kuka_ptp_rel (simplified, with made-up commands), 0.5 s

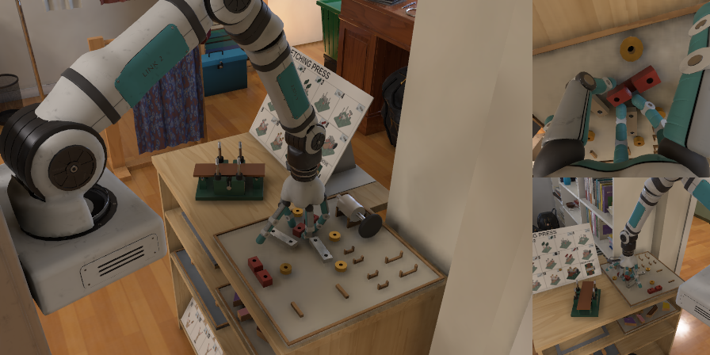R joints -3 54 99 0 26 82, 585 24 26, 0 0 -100, 19 -98 0, 36, tips 0 -26 147, 113 -36 129, 15 21 147, -15 21 146, -112 -36 129. Torso joints 742. Base. Camera -127 -704 842, 53 64 -55, 77 -64 -1

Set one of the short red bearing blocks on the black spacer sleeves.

PTP_REL {A1 0.01, A2 -0.04, A3 0.16, A4 0.00, A5 -0.12, A6 -0.01}
GRIP(27.1)
SET_thumb({thumb_x 0.0, thumb_y 6.0, thumb_z 0.0})
SET_middle({middle_x -3.7, middle_y -4.6, middle_z 0.2})
SET_ring({ring_x 2.8, ring_y -3.7, ring_z 0.1})
